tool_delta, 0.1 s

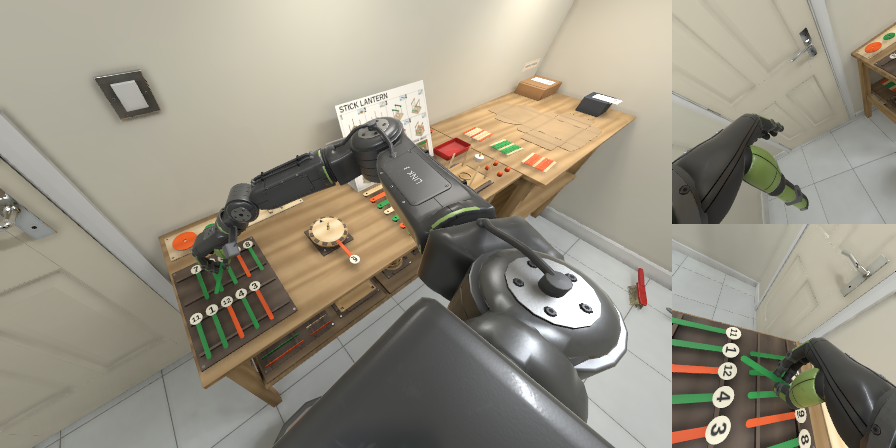R -295 548 346, -2 100 -1, -99 -2 -13, 4, tips 15 37 124, 24 56 125, 6 56 125, -10 43 56, -22 42 51. L -569 259 -174, 0 100 0, 66 0 -75, 96, tips 15 12 123, 21 -106 124, 4 -106 125, -13 -107 122, -28 -104 102. Base. Head -41 48. Camera 603, 0 74 67, 100 0 0

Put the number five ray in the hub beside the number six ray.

R497452500502501526496t502521491i497489495m500491495r500500500l500500500 L499500500500500500500 B500500500
